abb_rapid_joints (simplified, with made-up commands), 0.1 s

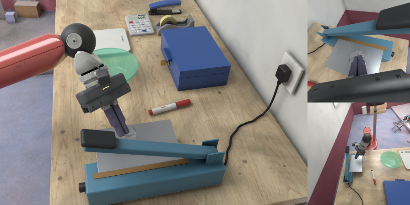R joints -4 31 -6 41 -31 86 -124, 677 -110 902, 32 -56 -76, -87 -49 0, 2. Torso joints 192. Camera 639 -589 1443, 17 70 -69, 98 -21 2
MoveAbsJ [-4.0,31.0,-5.9,41.3,-30.9,85.7,-123.9], v10, fine, tool0;
g_MoveTo 1.8;
Set_torso [191.8];

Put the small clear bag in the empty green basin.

MoveAbsJ [-4.4,30.7,-5.8,42.0,-31.0,85.4,-123.8], v30, fine, tool0;
g_MoveTo 0.7;
